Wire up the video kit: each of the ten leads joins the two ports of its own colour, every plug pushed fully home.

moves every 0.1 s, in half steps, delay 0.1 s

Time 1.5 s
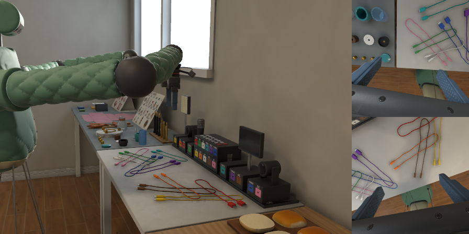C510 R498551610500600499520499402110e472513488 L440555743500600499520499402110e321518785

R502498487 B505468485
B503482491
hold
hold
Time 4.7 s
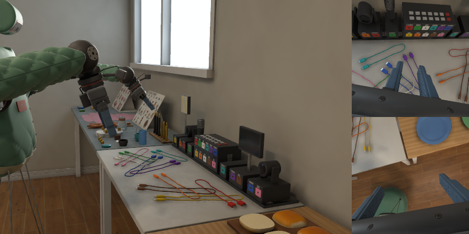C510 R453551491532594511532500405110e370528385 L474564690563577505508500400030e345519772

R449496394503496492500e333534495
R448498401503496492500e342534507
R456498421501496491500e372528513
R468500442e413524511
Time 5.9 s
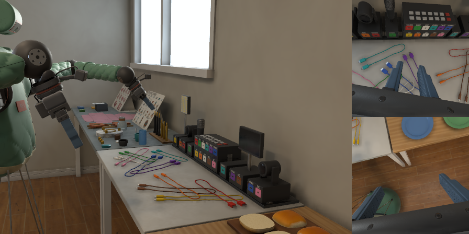C510 R439551462539591515536500407110e319539386 L474564690563577505508500400030e346519772

R496494499 L497496500
hold
hold
L501508488500486503500
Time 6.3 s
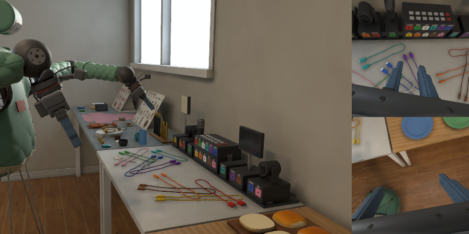C510 R439551462539591515536500407110e318539386 L474564690563577505508500400030e346519772

L508524476499470504500
L514544456498452506500e621474469
L518560444497436508500e658474452
L522566435497426508500e679478437
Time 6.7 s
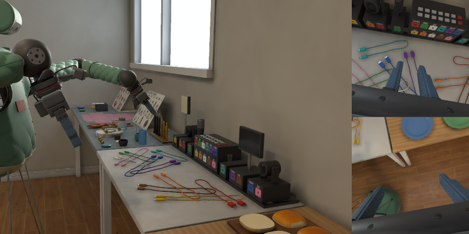C510 R439551462539591515535500406110e318539386 L476571683557580520534499406030e359516769

L522570432496424509500e678492424
R494496501 L522572429494420508500e675510412
L521574426493416507500e662528405
L521576424489414505500e645542402
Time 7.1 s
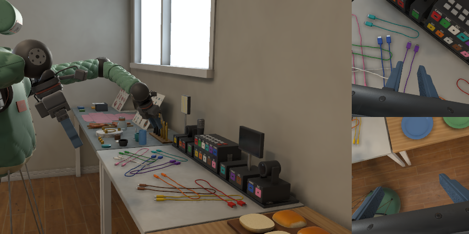C510 R439551462539591515536500407110e318539386 L482586669533584543579500439030e395514754

L522576425488414503500
L524576426489416502500
L522580425489416502500e590574417
L517562443491434499500e559556439
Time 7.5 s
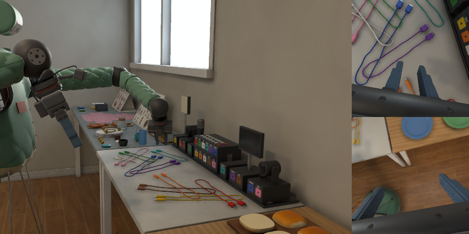C510 R439551462539591515535500407110e318540386 L487603652501588548600500497030e421525735

L509542464494458498500
L504530478497472498500
L506528482497478498500
L505528479497478498500e510564483
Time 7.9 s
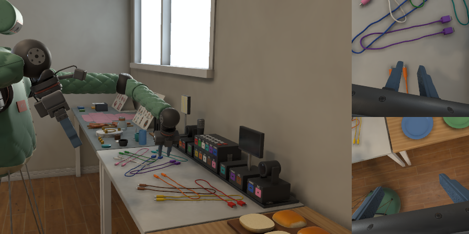C510 R439551462539591515536500407110e318539386 L490613644487590542596500528030e430535726

L505532484497482498500e501596486
L500540493497490500500e495586489
L499532502
L497518500
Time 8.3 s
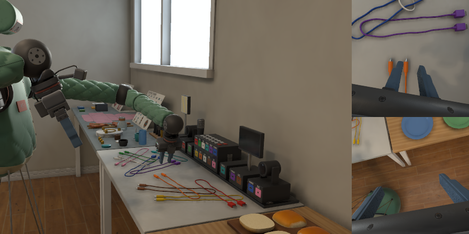C510 R439551462539591515536500407110e318539386 L491621641483591539592501538030e430550723

hold
L499496502
hold
hold
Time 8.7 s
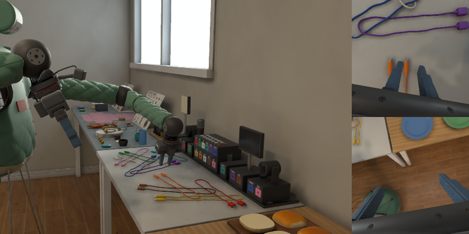C510 R439551462539591515536500407110e318538386 L491622641483591539593501538030e430551723

hold
L499498502
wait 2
L497514498
L495530494500500497500
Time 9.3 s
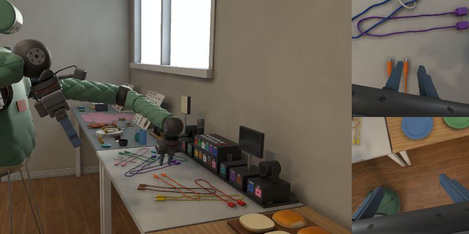C510 R439551462539591515536500407110e318538386 L491622641484591539593500538030e430551723

L495542494
L496544495
L495540496500502500500
L496528499
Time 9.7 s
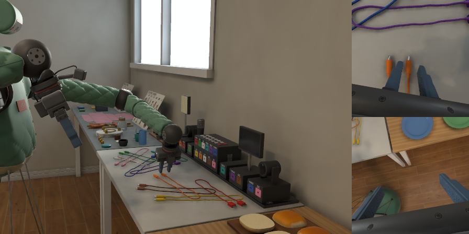C510 R439551462539591515536500407110e318538386 L490632640484591539593500538030e430556722

L497514500
hold
hold
L499496502500500500470
hold
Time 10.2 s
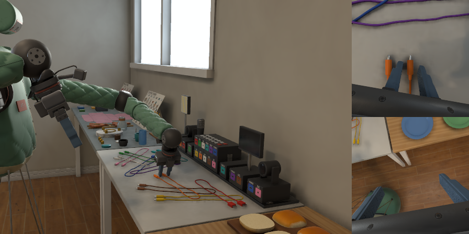C510 R439551462539591515536500407110e318538386 L490635640485591539593500537030e430558721

hold
hold
hold
hold
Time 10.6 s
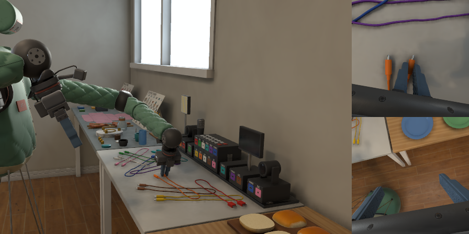C510 R439551462539591515536500407110e318538386 L490635640484591539593500537011e430558721

hold
L497480500
L498460503
L499440519498506499500
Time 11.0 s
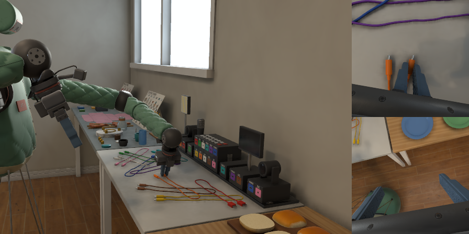C510 R439551462539591515536500407110e318538386 L490634640484591539593500537011e430558721

L499432539500516500500
L499446573500530500500
L498468598500542500500e450462562
L498482615500546500500e436462572
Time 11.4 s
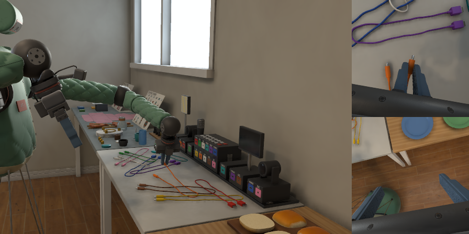C510 R439551462539591515536500407110e318538386 L490622647490591541597499526011e425551728

L500484613500548500500e435462566
L500486616503548500500e426468568
L501486612501548498500e423474563
L500486616500548500500e415474562
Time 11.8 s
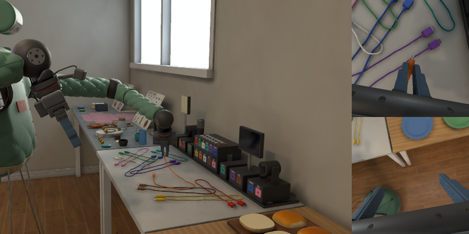C510 R439551462539591515536500407110e318539386 L491619671504591542600500491011e410543744

L500488616500548500500e409478560
L500492616501548498500e410484553
L500494613501548498500e408484549
L498496615500550500500e406486545
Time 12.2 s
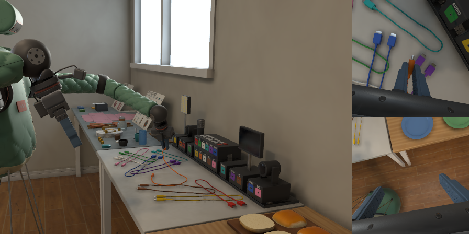C510 R439551462540591515536500407110e318539386 L491617695519590538591499458011e390538757

L500496613500550500500
L501498612501548498500
L501500614501548498500
L500502613500548500500e428492522
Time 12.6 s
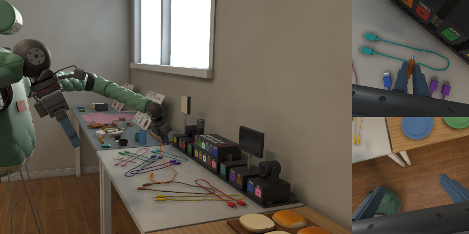C510 R439551462539591515536500407110e318539386 L491616716530590531573499431011e370535766

L502504610500548500500
L511516594501540498500
L521530570501526498500
L528532540501514498500
